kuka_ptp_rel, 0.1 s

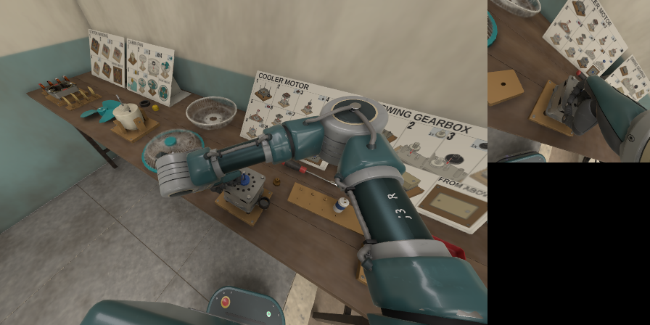R joints 95 -5 -101 109 66 -112 134, 401 126 115, 4 -12 -99, 91 -41 8, 0, tips 17 36 106, 19 56 108, 7 45 62, -10 43 56, -22 42 51. Torso joints 648. Base. Camera 131 16 565, 63 13 -76, 20 -98 0

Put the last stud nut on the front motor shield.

PTP_REL {A1 -0.22, A2 0.31, A3 0.19, A4 0.34, A5 -0.72, A6 0.09, A7 -1.00}
GRIP(0.4)
SET_thumb({thumb_x -0.2, thumb_y -2.0, thumb_z 1.1})
SET_index({index_x -0.5, index_y 2.7, index_z 2.1})
SET_torso({t1 -1.0})
